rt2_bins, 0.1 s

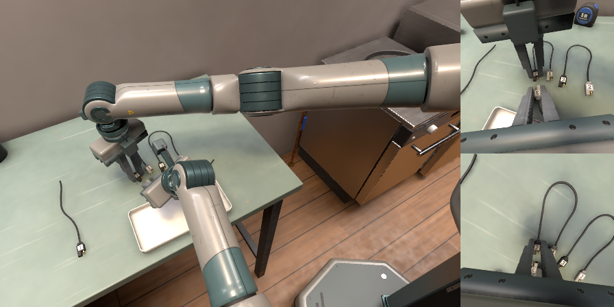R 819 -248 12, 0 0 -100, -55 -83 0, 16. L 766 -212 21, 59 -39 -71, -55 -83 0, 16. Camera 515 199 658, 5 -64 -77, -100 -6 -2

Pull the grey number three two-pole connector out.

0 128 128 128 128 128 128 255 128 128 134 128 128 128 254
